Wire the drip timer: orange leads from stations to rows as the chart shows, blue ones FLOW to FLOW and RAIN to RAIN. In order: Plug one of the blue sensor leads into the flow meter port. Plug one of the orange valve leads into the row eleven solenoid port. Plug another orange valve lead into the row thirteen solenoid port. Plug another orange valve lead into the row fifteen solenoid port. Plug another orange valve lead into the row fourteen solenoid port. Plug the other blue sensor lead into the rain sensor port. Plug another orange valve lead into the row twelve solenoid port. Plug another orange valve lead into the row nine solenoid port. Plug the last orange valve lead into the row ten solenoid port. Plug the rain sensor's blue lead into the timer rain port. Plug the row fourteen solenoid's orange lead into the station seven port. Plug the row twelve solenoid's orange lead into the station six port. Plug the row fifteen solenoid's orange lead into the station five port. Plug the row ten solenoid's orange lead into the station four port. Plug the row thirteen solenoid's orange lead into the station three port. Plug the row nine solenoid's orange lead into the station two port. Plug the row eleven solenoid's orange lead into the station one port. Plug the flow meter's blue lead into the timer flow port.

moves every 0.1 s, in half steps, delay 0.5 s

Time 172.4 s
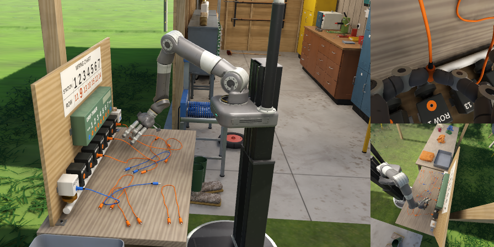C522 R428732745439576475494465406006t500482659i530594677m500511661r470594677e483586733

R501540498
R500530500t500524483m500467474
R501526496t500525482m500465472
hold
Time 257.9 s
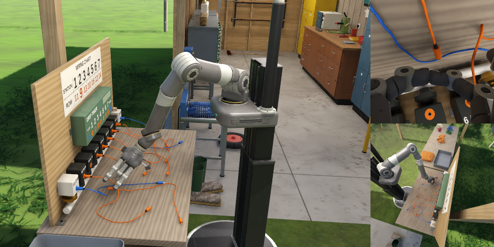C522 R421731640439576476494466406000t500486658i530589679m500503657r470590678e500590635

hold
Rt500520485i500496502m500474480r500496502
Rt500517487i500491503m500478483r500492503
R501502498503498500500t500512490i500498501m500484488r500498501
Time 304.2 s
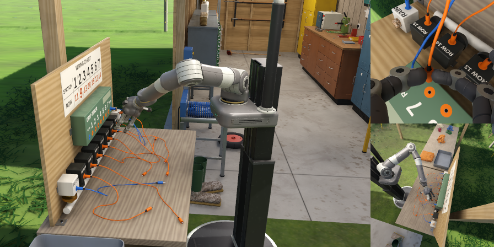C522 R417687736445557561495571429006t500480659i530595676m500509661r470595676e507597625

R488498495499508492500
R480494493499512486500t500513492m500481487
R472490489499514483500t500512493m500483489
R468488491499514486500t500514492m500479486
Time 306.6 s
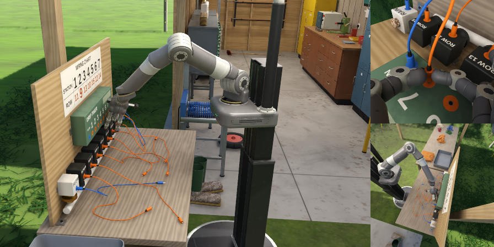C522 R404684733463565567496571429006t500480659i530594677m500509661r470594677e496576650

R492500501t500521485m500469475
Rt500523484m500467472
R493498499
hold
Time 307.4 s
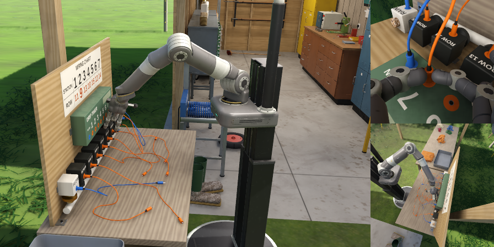C522 R403684734463565567496571429006t500480659i530595676m500509661r470594677e495576651

R499500502t500505497m500492496
Rt500499500m500501500
Rt500497500m500502500
Rt500496500m500504500
Rt500495500i500502499m500506500r500502499
R503500500500498503500t500499499i500515492m500507499r500516492
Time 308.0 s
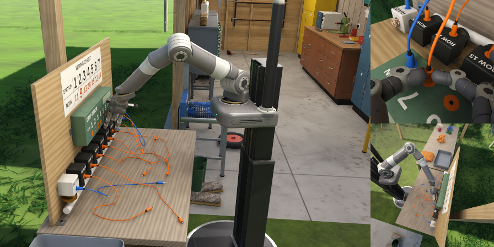C522 R403684734463565567496571429005t500480659i530595676m500509661r470594677e495576651

R506500502500494506500t500503499i500517491r500522487
R509500502502490510500i500516490r500520487
R510500504501488514500i500515489r500514489
R510502504501486514500t500502500i500513490r500510492
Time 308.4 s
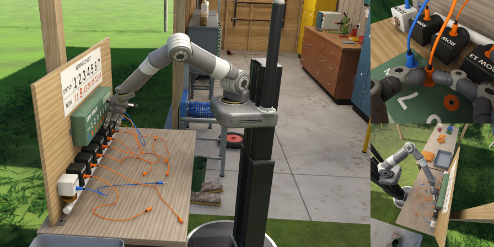C522 R403684734463565566496571429011t500478659i530595676m500511661r470594677e495576651

R509502505501486514500
R506504508502490510500r500503497
R505508510500496506500i500502498r500501499
R502506507500498503500
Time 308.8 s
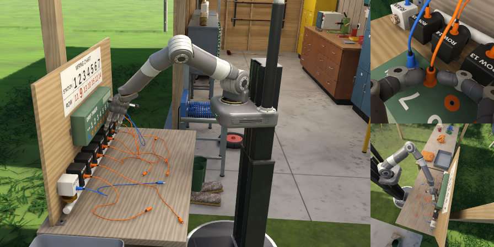C522 R404684734457563565496571429015t500478658i530611668m500517660r470614666e497579646

R502502504
hold
hold
Rt500504500m500496500
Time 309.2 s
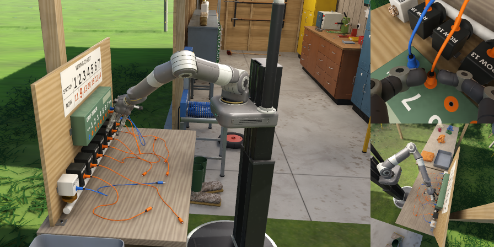C522 R406685735446558561496571429014t500480658i530623658m500518660r470624658e501592633

Rt500505500m500495500
Rt500505500m500495500
Rt500504500m500495500
Rt500504500m500495500
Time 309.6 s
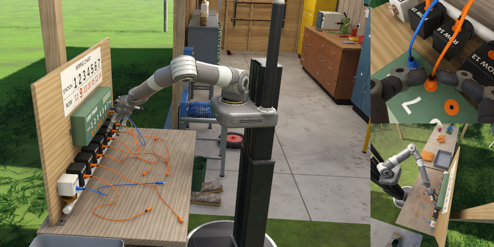C522 R406686736445557560496571429014t500480658i530624657m500518660r470625657e501595631

Rt500503498i500499501m500493497r500499501
Rt500512492i500495504m500480487r500494505
Rt500520485i500493506m500469476r500493506
Rt500522484i500492506m500467473r500492506
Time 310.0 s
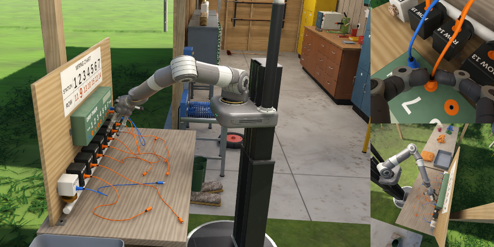C522 R406686736445557560496571429005t500485658i530625657m500513660r470625657e501595631

Ri500492506m500467474r500492506
R500498497t500521485i500492506r500492506
R493498496i500492505r500492505
R486498498i500492505r500492505
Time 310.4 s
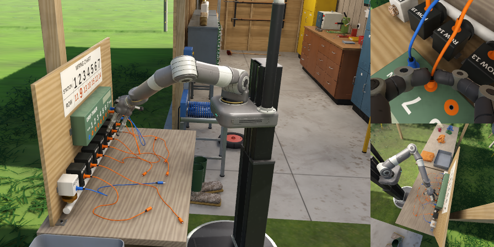C522 R406686736445557560496571429002t500486658i530623658m500511661r470623658e501595631

R480496496i500492505r500492505
R474496493i500492505r500492505
R471496494i500492504r500492505
R471496494i500491504m500468476r500494503
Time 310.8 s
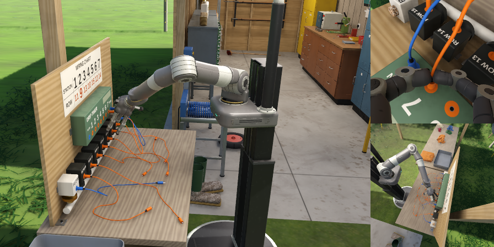C522 R406686736445557561496571429000t500487657i530612666m500510660r470612667e500595632

R470496492
hold
Rt500520487r500498501
hold
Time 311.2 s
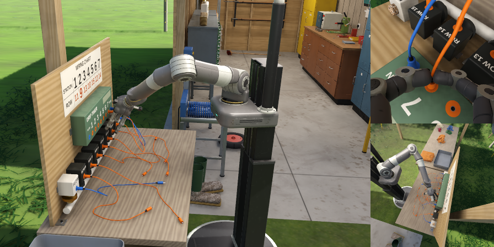C522 R404686737445557561496571430000t500488657i530604672m500510659r470603672e499594633

hold
hold
hold
hold
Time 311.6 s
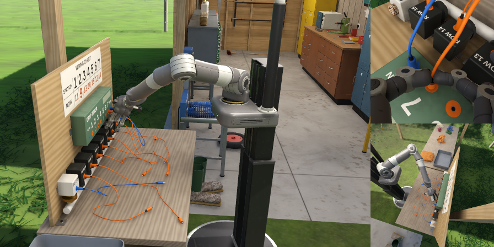C522 R404686737446557561496571430000t500488656i530595675m500510659r470597675e499594634

R484498497500500500500t500519487i500501500m500469477r500500499
R494500500t500511493i500509496m500480487r500510495
R496500502t500497499i500522487m500499497r500521487
R496500502t500489502i500521487m500511501r500522486
Rt500488502i500516489m500513501r500518487
R497500500t500489502i500510492m500513502r500512491
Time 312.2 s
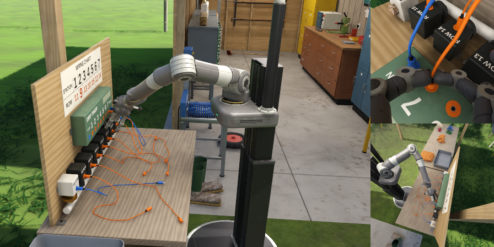C522 R404686737445557561495571430000t500488656i530595676m500510659r470596676e499594633

R504496495t500496500i500507494m500505501
R508488488i500505496m500500501
R509482484t500501500m500498500
R510482482
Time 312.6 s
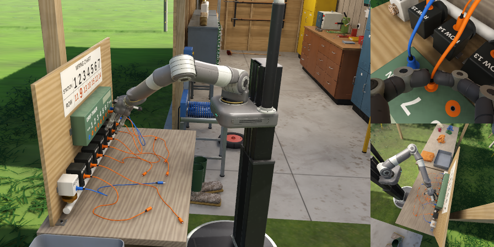C522 R404686736445557561496571430005t500484656i530613666m500512658r470613666e499594633

R520486489
R534490495
R555490497
R572488496
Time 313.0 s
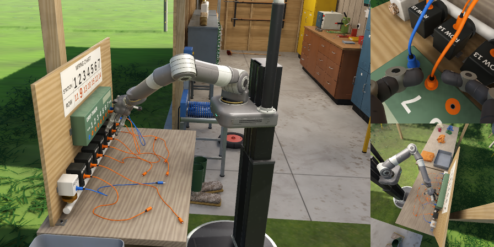C522 R405684735445557561496571430024t500476657i530624657m500522660r470625657e501592632

R579484494
R582484494
R583486495498502499500
R580490493494500498500
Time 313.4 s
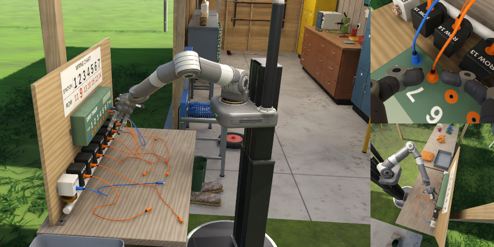C522 R409682733445557561496571430022t500476658i530625657m500522660r470625657e505590630

R567506487480494493500
R553524482466486487500e493400563
R538534480460482482500e473386596
R531538477459480480500
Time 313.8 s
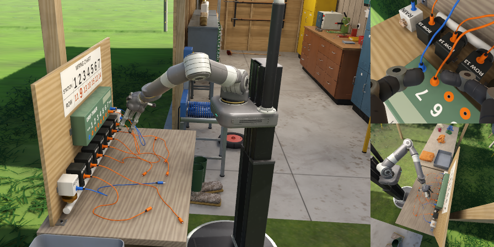C522 R428678731445557561496571429022t500476658i530625657m500522660r470625657e519589620

R529538472460476479500
R531538474462472477500
R531540474464470477500
R531542471468468475500
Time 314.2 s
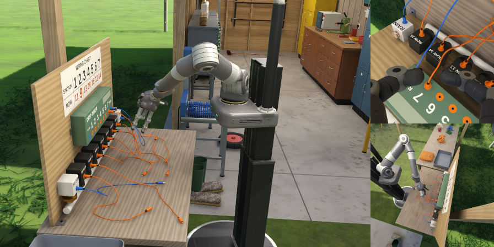C522 R442681728446570546505557418022t500476658i530625657m500521660r470625657e520571630

R533546468471464475500e448504572
R534546466473462476500e443522557
R539550465474460478500e441534547
R540554463477458480500
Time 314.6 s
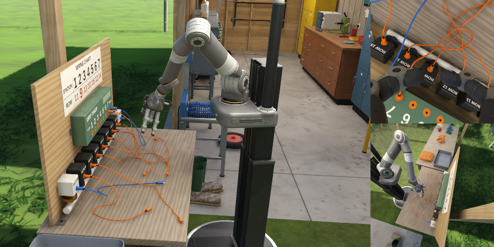C522 R449690721453587514528530409022t500476658i530625657m500521660r470625657e511556655

R541558462479456484500
R544560459481454489500
R545562457481454494500
R546562456483454498500
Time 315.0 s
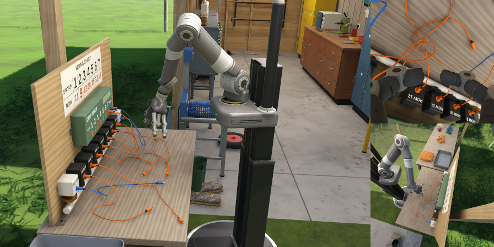C522 R458700713469594485555505417022t500476658i530625657m500521660r470625657e500559667

R549562455483454504500e454568513
R549562455481456510500e456570515
R543556460480462511500
R536548468481468513500
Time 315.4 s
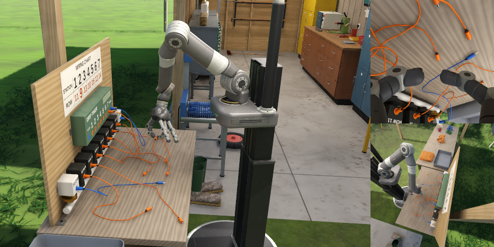C522 R468713703488592464579487440022t500476658i530625657m500521660r470625657e488570673

R528534477485476511500
R517520486489484506500
R508510494
hold
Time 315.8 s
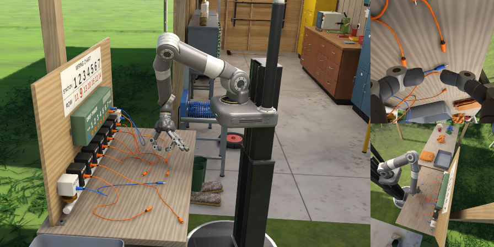C522 R477725694498587451594484469022t500476658i530625657m500521660r470625657e481581675

hold
hold
R498510493
R497524485
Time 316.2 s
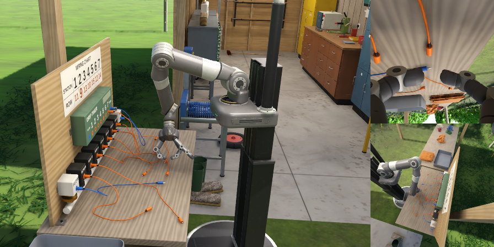C522 R484733688502581441599489489022t500476658i530625657m500521660r470625657e476592679

R500540476
R498548475500498503500
R499550480
R501544487500500500500e491542492
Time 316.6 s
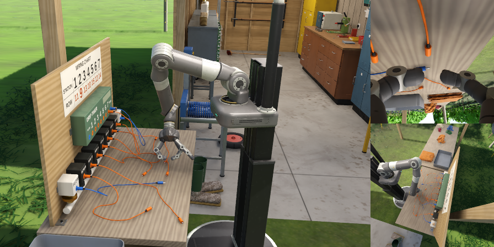C522 R484733688502581441599489489022t500476658i530625657m500521660r470625657e475592679

R500534494
R500526497
R500516500
hold
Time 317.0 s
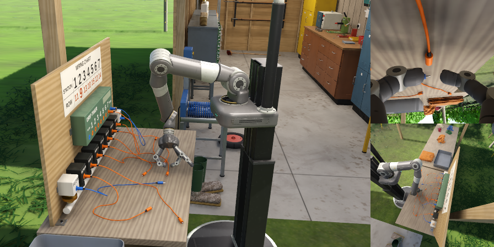C522 R484744682502580441599490490022t500476658i530625657m500521660r470625657e473601678

hold
Rt500503501m500495500
hold
Rt500503501m500495500
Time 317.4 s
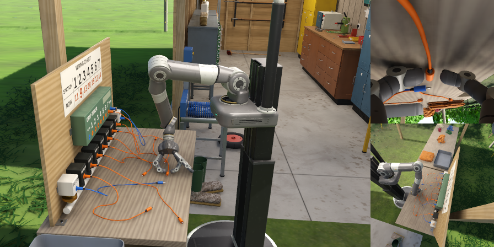C522 R483749682502580440599490491022t500477657i530625657m500521660r470625657e472606677

Rt500503501m500495500
Rt500503500m500495500
Rt500503500m500495500
Rt500504500m500495500
R503502500t500502499i500499501m500494497
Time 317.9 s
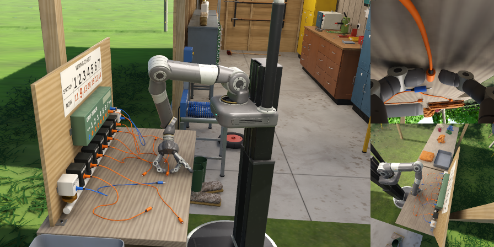C522 R483750682502580441599490490017t500478657i530625657m500518660r470625657e472606677

Rt500510494i500494505m500482488r500496503
Rt500514491i500493506m500476483r500493506
Ri500493506r500493506
Rt500516491i500492506m500474482r500492506
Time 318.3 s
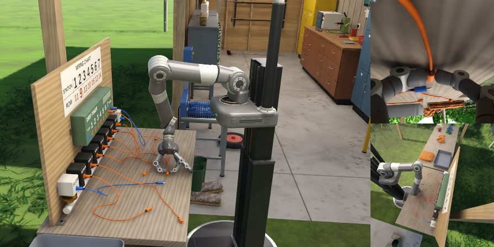C522 R483750682502581441599490490009t500481657i530625657m500513660r470625657e472606677

R500492500t500517491i500492506r500492506
R500476500t500517490i500492506m500473481r500493505
R497458500502502501500i500492506m500472480r500493505
R493442505504506498500t500516490i500492505m500473481r500493504
